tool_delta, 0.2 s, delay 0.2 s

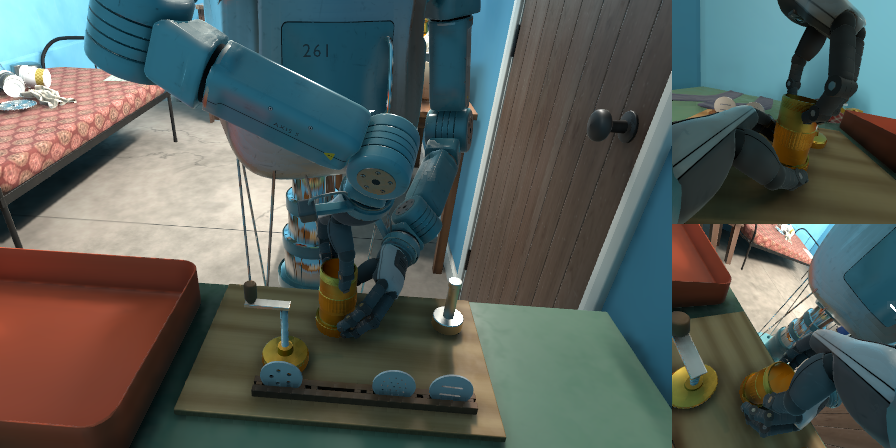R 15 383 522, 2 99 -10, -30 10 95, 46, tips 15 16 124, 21 77 125, 4 78 125. L 20 462 527, -78 53 -33, -26 21 94, 59, tips 19 -14 125, 21 -91 125, 4 -85 127. Base. Camera 490, 2 51 86, 100 -3 0

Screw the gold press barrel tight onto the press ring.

R498501500500511605485t502527494i499482497m501490498 L500500501500500500485t499484498i500500500m500515498 B500500500
